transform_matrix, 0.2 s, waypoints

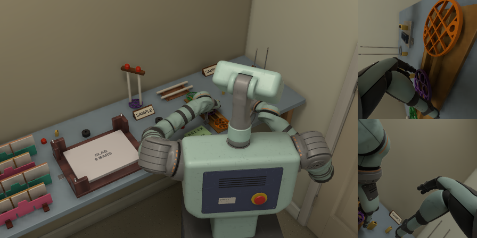R 560 -120 160, 73 29 -62, 54 31 78, 81, tips 13 -10 103, 18 89 104, 3 90 105. L 631 -19 23, 52 24 -82, -42 91 0, 60, tips 13 11 103, 13 -89 104, 5 -36 62. Base. Camera -783 243 1221, 75 -6 -66, -8 -100 0
right matrix: -0.417 0.536 0.734 0.560 0.905 0.314 0.286 -0.120 -0.077 0.784 -0.616 0.160; gripper: 0.081; thumb: 0.013 -0.010 0.103; index: 0.018 0.089 0.104; middle: 0.003 0.090 0.105
left matrix: -0.742 -0.419 0.523 0.631 -0.344 0.908 0.239 -0.019 -0.575 -0.003 -0.818 0.023; gripper: 0.060; thumb: 0.013 0.011 0.103; index: 0.013 -0.089 0.104; middle: 0.005 -0.036 0.062
base: 0.000 0.000 0.000

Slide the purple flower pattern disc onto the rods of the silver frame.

right matrix: -0.417 0.543 0.729 0.560 0.907 0.305 0.292 -0.120 -0.064 0.782 -0.619 0.161
left matrix: -0.738 -0.432 0.519 0.631 -0.354 0.902 0.247 -0.019 -0.575 -0.001 -0.818 0.024; gripper: 0.053; thumb: 0.013 0.005 0.104; index: 0.013 -0.084 0.105
base: 0.000 0.000 -0.001
